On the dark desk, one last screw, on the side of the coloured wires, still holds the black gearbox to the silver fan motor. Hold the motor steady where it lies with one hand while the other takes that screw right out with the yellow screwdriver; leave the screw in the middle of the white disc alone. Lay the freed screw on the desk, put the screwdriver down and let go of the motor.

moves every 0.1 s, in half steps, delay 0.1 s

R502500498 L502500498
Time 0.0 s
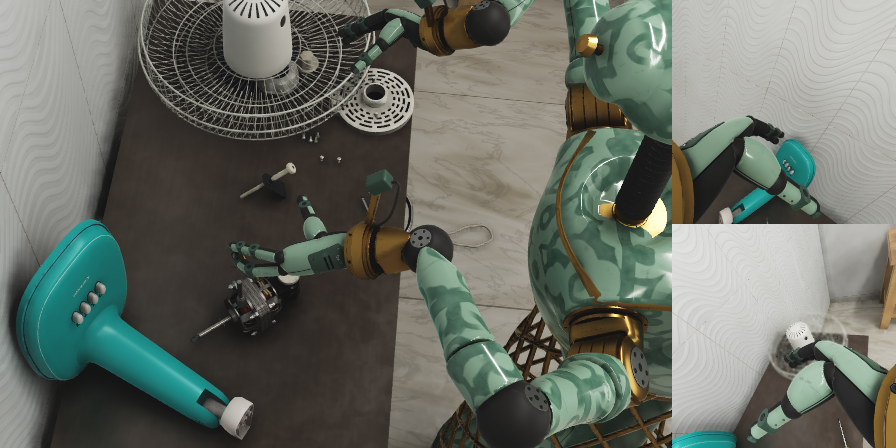C560 R511797489415542469487541590081t513490603i518589604m503590605e590780519 L486782412445542573577491563081t513510603i518411604m503411605e549759344

R502502498 L502504496
R504512498e498510500 L502512496e498514502
R504524496e498524498 L502524498e498528502
R502534496e496534498 L504536498e498538502
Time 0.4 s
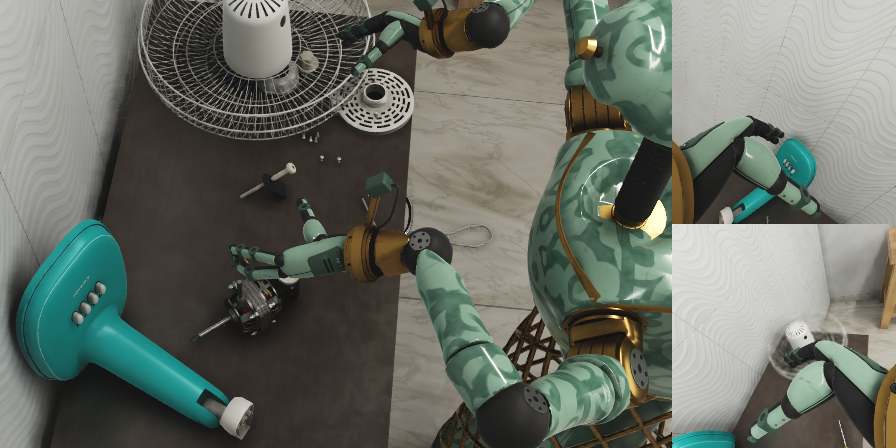C560 R512799489415542469488541590081t513490603i518589604m503590605e590781519 L486784411445542572577491563081t513510603i518411604m503411605e549760344

R502544498e496540500 L502544498e496544502
R502552498e498544500 L502552496e494546502
R502548498e498542500 L502548496e496544502
R502540498e498538500 L504542498e498542502
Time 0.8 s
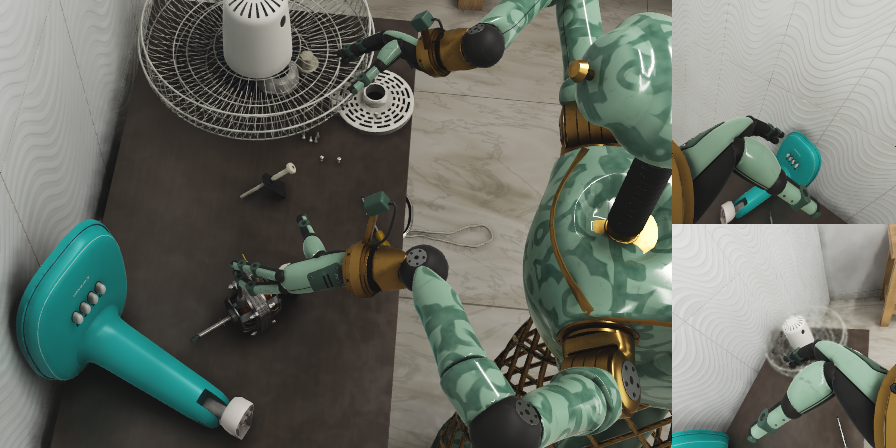C560 R511810489415542469488541590081t513490603i518589604m503590605e589791519 L486795411445542572577491563081t513510603i518411604m503411605e548769344

R504538498e498538500 L504540498e498542502
R504540496e498538500 L502540498e496542502
R502540496e496538500 L502540496e496542502
R502538498e498536498 L502538496e498540502
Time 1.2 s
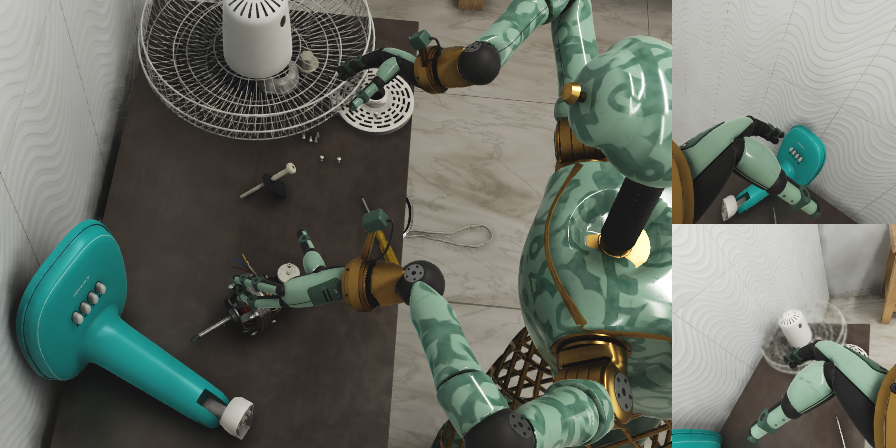C560 R512819489415542469487541590081t513490603i518589604m503590605e590800519 L486804412445542572577491563081t513510603i518411604m503411605e548778344

R502536498e498536498 L502538498e498540502
R502540498e498538500 L502540498e496542502
R502540498e498538500 L502540498e498542502
R502540498e498540500 L502542498e498542502
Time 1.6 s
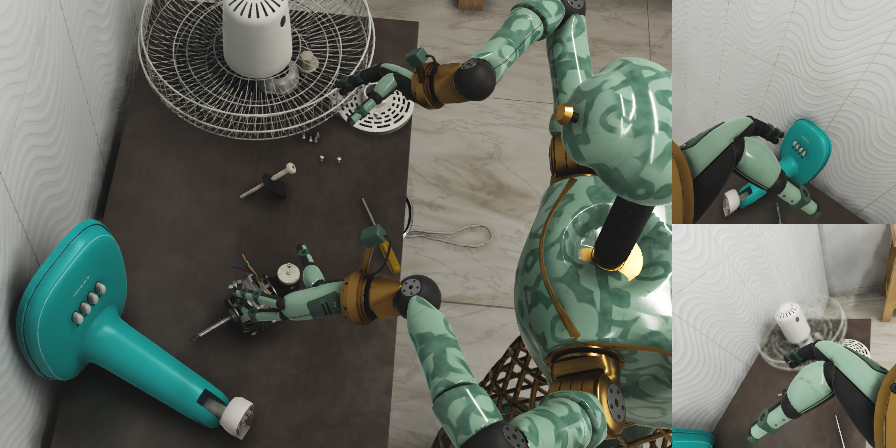C560 R511828489415542469488541590081t513490603i518589604m503590605e589809519 L486813411446542572577491563081t513510603i518411604m503411605e548787344

R504538498e498538500 L504540496e498542502
R504538498e498536500 L504538496e498540502
R502536498e498534498 L502534498e498538502
R502528498e498530498 L502528498e500538502
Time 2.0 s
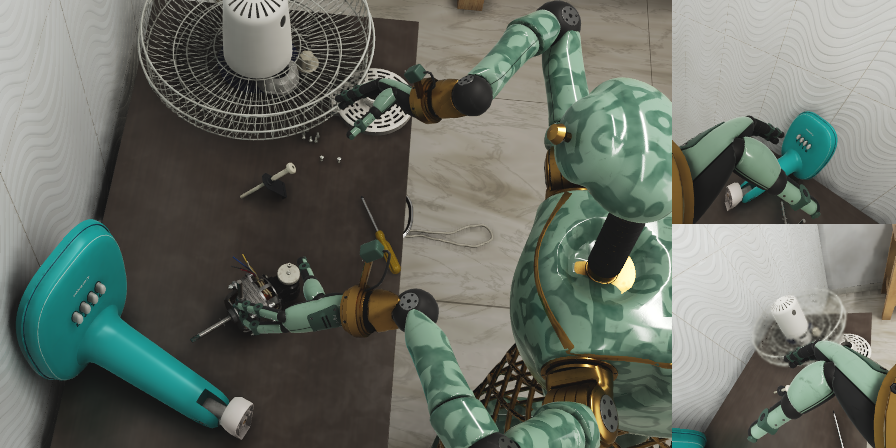C560 R512836489415542469488541590081t513490603i518589604m503590605e590818519 L486821411445542572577491563081t513510603i518411604m503411605e548796344

R502516498e498520498 L502516498e502526502
hold
hold
hold
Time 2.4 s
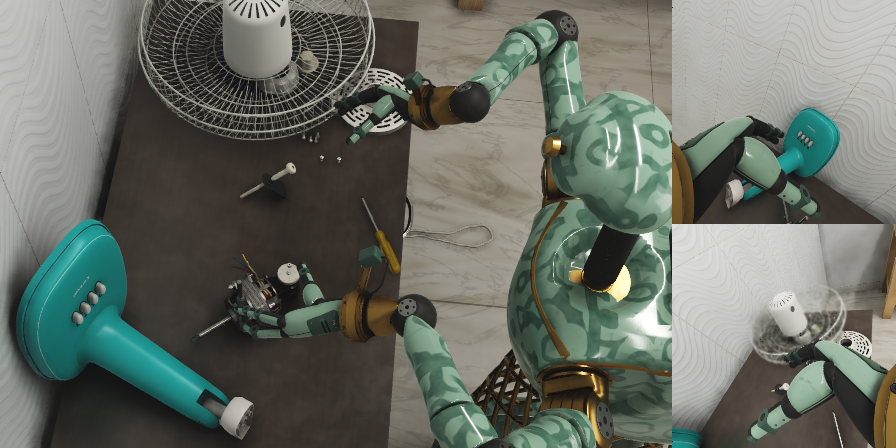C560 R511839490415542469487541590081t513490603i518589604m503590605e590823519 L486824411446542572577491563081t513510603i518411604m503411605e549801344

hold
R504504494500504496500t500502501i500498501m500498500 L502506500496504502500
R506508490498508492500t500510501i500490501m500489500 L502508502492508504500
R510512486498512486500t500511501i500489501m500488500 L500512506486512504500
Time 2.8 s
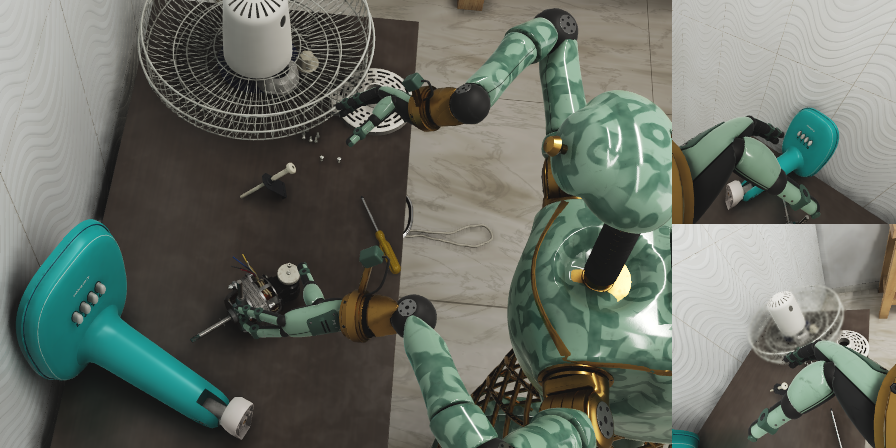C560 R512840489415544471490541591081t513491604i518588605m503588605e589821518 L486825412447543573578493562081t513510603i518411604m503411605e549801344

R515516480497516480500t500513500i500488500m500488500e471460481 L500516510482518505500
R517520477495520476500t500511500i500490500m500488500 L500518514478522507500
R517524477495522474500t500512500i500489500m500488500 L500520514474522509500
R517524477495522474500t500505500i500498500m500499500 L500520514474524509500
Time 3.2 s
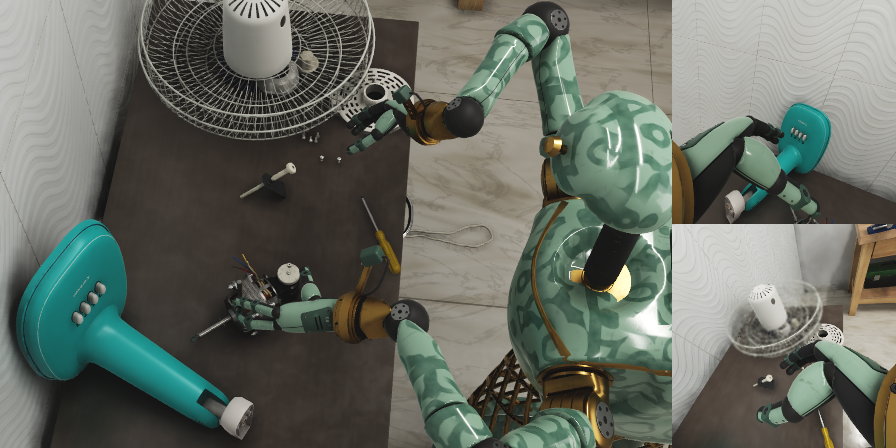C560 R515844485420556480509544589053t513506605i518572606m503572605e584813514 L486829415454552572586506550081t513510603i518411604m503411605e548802344

R517524475495522474500t501519498i500490499m500495499 L501520516474524509500
R517524477495522474500t500504500i500495500m500495500 L501520516474524509500
R517524477495522474500i500496500m500495500 L499520516474524507500
R517524477495522474500 L499520516476524507500
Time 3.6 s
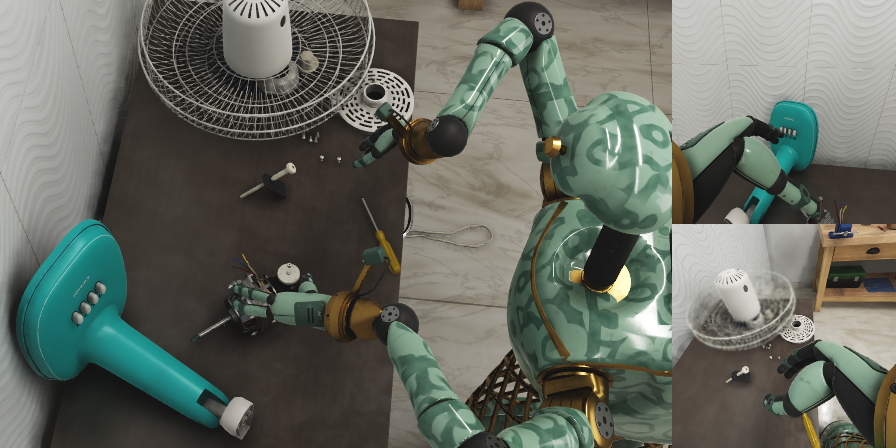C560 R518850481430571491533543584034t513518604i518564605m503565605e576804506 L485834418463564568593520531081t513510603i518411604m503411605e547802346

R515526478493522474500 L501520516476524509500
R515526478493522474500 L501520516474524509500
R517524479495520474500 L501520518474524507500
R517524479495520474500 L501518518474524507500
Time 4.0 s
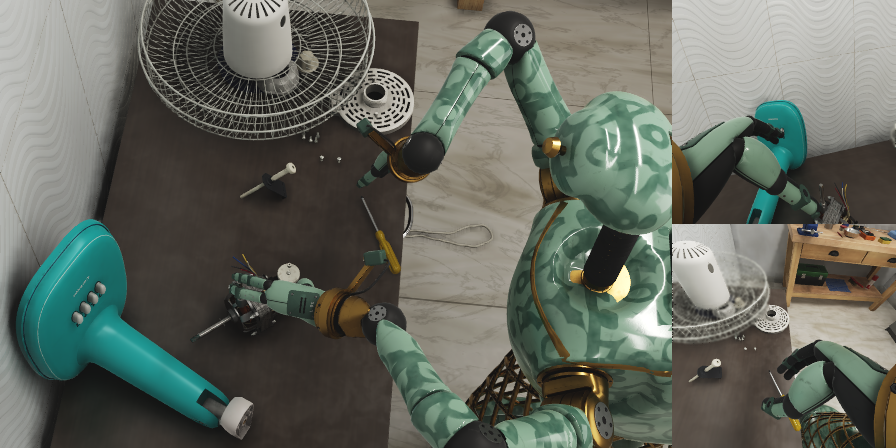C560 R522856476445583499555538574037t513515605i518564605m503565605e568801499 L485839422471575560595530508081t513510603i518411604m503411605e546801349

R515526478495522472500 L501520516474522509500
R515526478495522474500 L501520518476522509500
R515526478495522474500 L499520518476524507500
R515526478493522474500 L501520518474524509500e493496530
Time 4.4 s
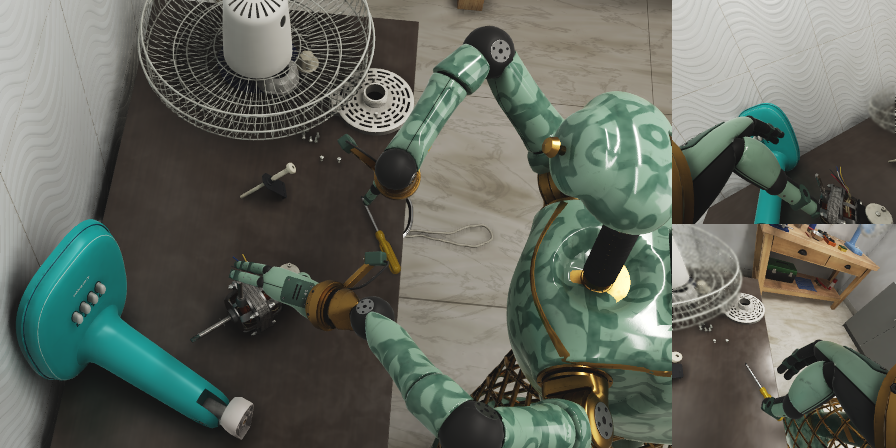C560 R525862472463593503573527562037t513515605i518564605m503565605e560802493 L485843426476584549592535485081t513510603i518411604m503411605e545800354

R515526478493522474500 L501520518474524509500
R517526481495522474500 L503522518474524507500
R515526480495522474500 L503522518474522507500
R515532482495520476500 L503522518474522509500
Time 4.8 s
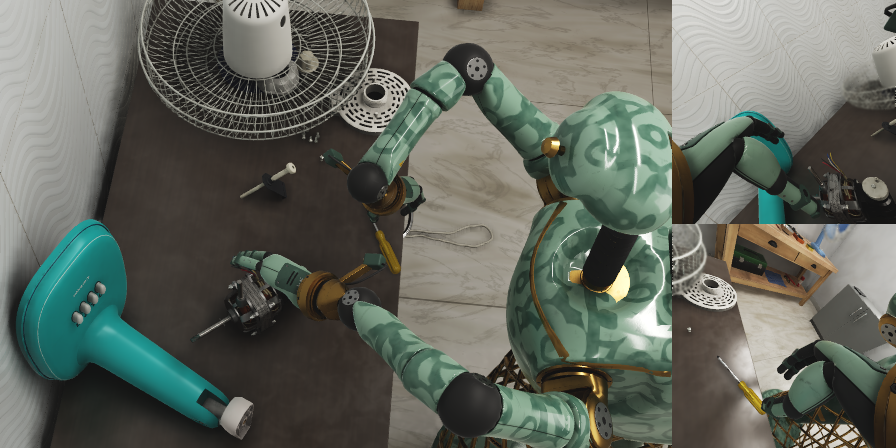C560 R529868467484599504587512547037t513515605i518564605m503565605e553805488 L485848430478591535585535461081t513510603i518411604m503411605e545797362

R513542484495518480500 L501522518474524509500e500496552
R510552488496514486500 L501522518476524509500e491508538
R506558492498508492500 L501522518476524509500e477522517
R504550494 L503522518474524509500
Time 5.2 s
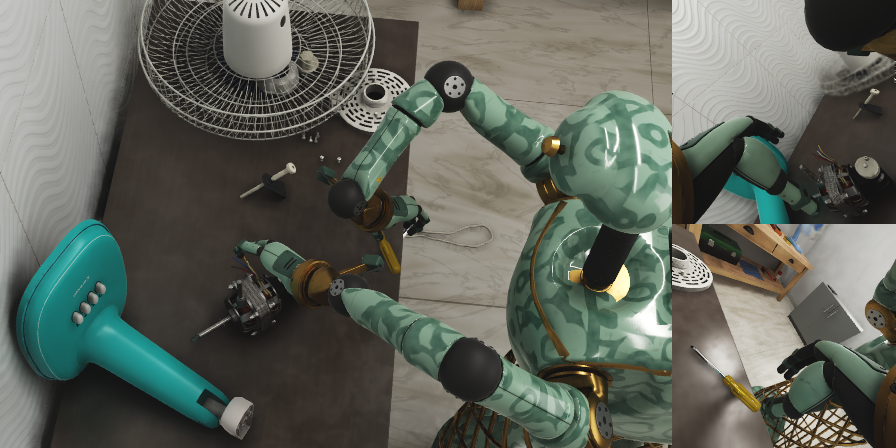C560 R531878464498600502593501536037t513515605i518564605m503565605e547812486 L484853434477595520574531440081t513510603i518411604m503411605e545796372

R502536498 L506526514474524507500
R502518498500500500500 L504530514476522507500
R504504498 L500536514478520507500
L494548510484514505500
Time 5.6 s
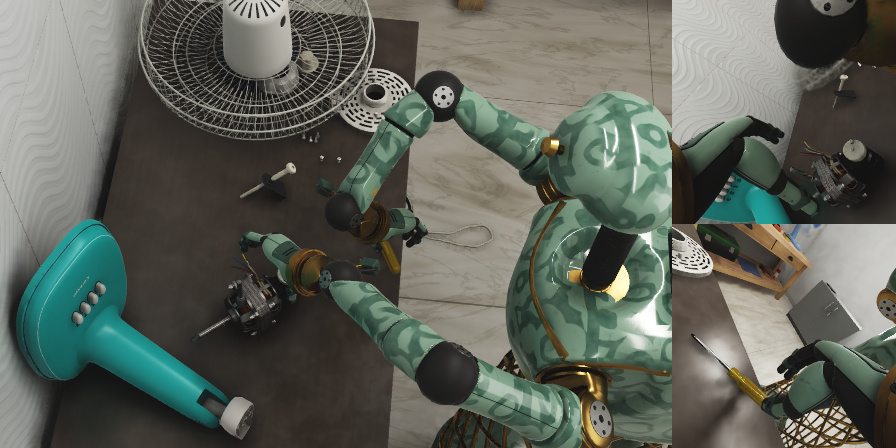C560 R531885464499600502594500535037t513515605i518564605m503565605e545817485 L484859437474596506561521424081t513510603i518411604m503411605e540802373

L490556506492508504500
L490550502496504502500
L494536500
L500520498
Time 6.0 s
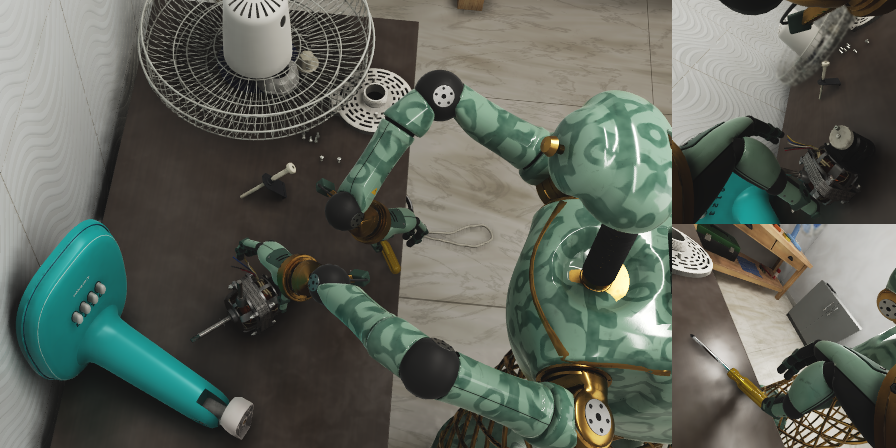C560 R531885464499600502594500535037t513515605i518564605m503565605e545816485 L481870439472596501556517419081t513510603i518411604m503411605e535808378

hold
hold
hold
hold
hold
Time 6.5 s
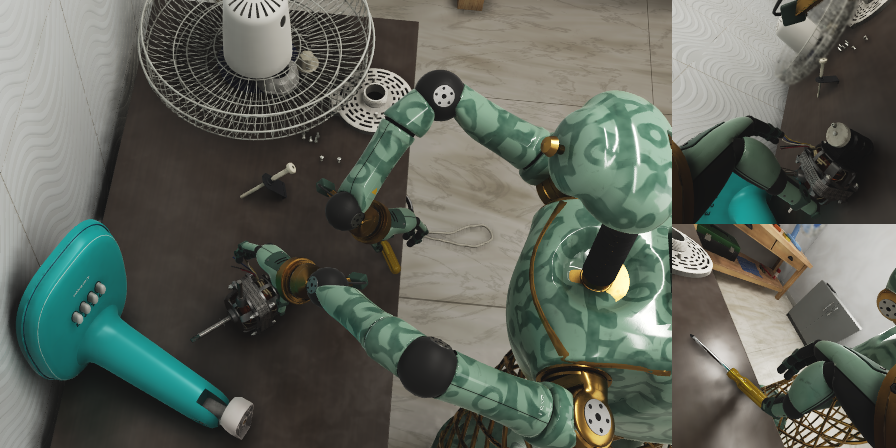C560 R531885464499600502594500535037t513515605i518564605m503565605e545816485 L481871439472596501556517419081t513510603i518411604m503411605e535810379

L506500496
R504500496 L508500494
hold
hold
hold
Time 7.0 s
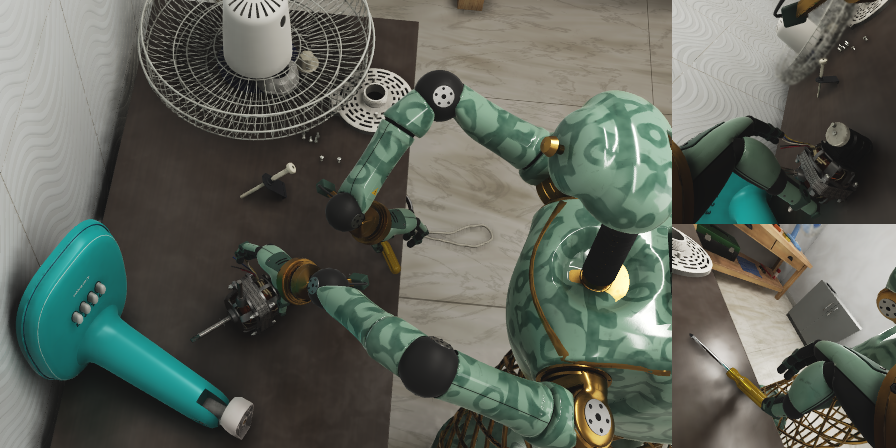C560 R532885464499600502594500535037t513515605i518564605m503565605e545816485 L481871438472596501556517419081t513510603i518411604m503411605e535809378

R502514498t500501500i500499500 L500516498
R502530498t501511498i500492499m500496499 L496532498e493518518
R502542498t500503500i500497500m500497500 L492550498e491528528
R504550496t501512497i500492498m500495499 L488562500e483544521
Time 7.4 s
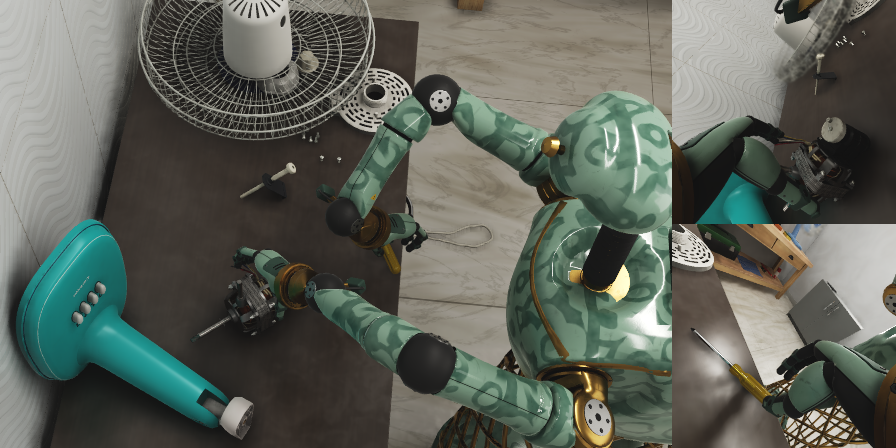C560 R532889464499600502593500536029t513520604i518560605m503563605e544818485 L480876438472596501556517419081t513510603i518411604m503411605e535810380

R504542496t502524492i499484495m500491498 L490560500e478554507
R502530498t499497501i500502501m500499501 L492552498500498502500
R502520498t499489503m500502501 L496536496
R502514498t499482504i501511502 L500522496
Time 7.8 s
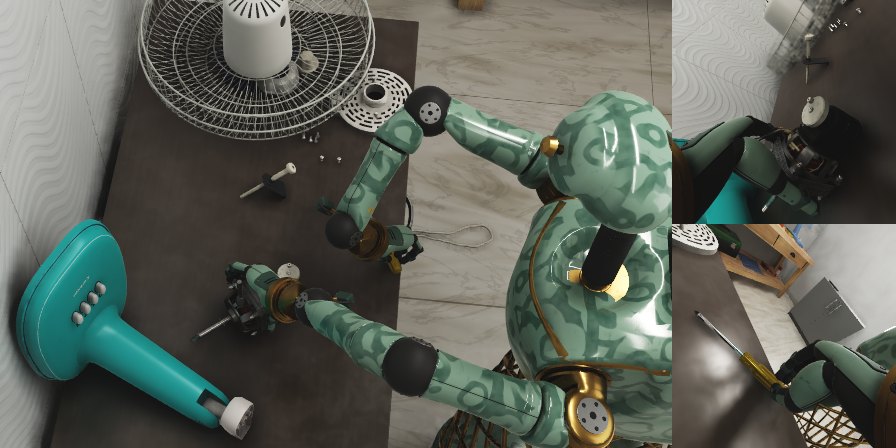C560 R532898463499600502594500535015t513529602i517554604m503558605e542823483 L476888439472596501557517419081t513510603i518410604m503410605e531820383

R502506500t500492501 L504514496500500500500
Rt500497500i500502500 Li500503501
hold
Lt500496501m500504500
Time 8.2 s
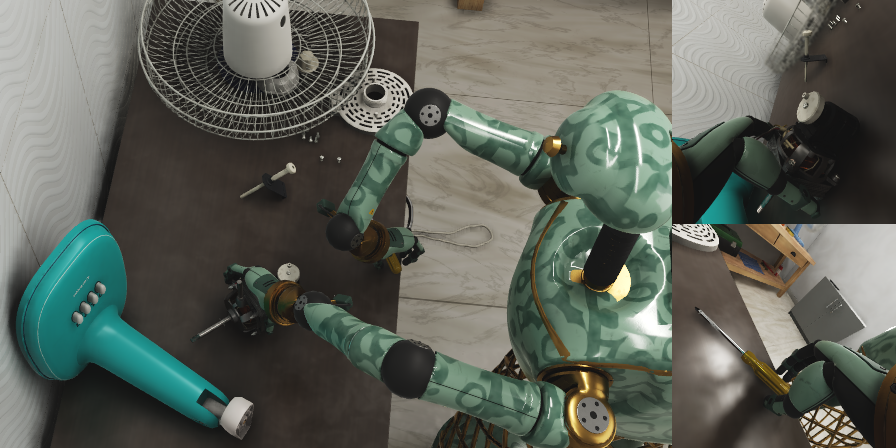C560 R532899464499600502593500535030t513518604i518561605m503560605e541824483 L476889439472596501557518419081t513510603i518409603m503410605e530822383

Li500502501m500505500
Lt500495501m500505500
Ri500499500 Lt500494500m500505500
Rt500498501 Lt500494500m500505500
Lt500495500m500501500
Lt500493501i500508503m500503500
R502502498 Lt501474500i500520505m500510500
